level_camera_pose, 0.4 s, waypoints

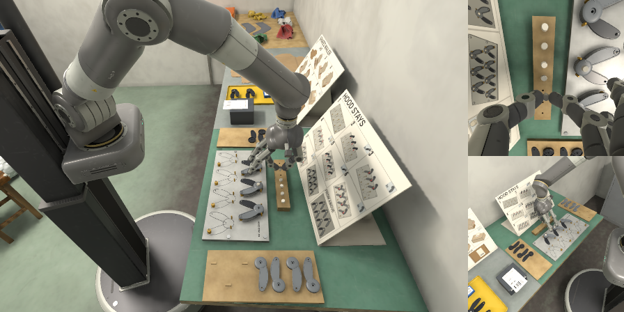R 124 600 584, -2 100 0, -100 -1 9, 7, tips 0 -16 176, 30 101 173, 0 14 178, -30 103 173. Base. Camera 1485, -4 68 73, 100 6 0
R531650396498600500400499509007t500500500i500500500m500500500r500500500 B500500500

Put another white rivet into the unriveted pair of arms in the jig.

R520646379498600501412498547000t500504499i500499500m500493497r500498501 B500500499
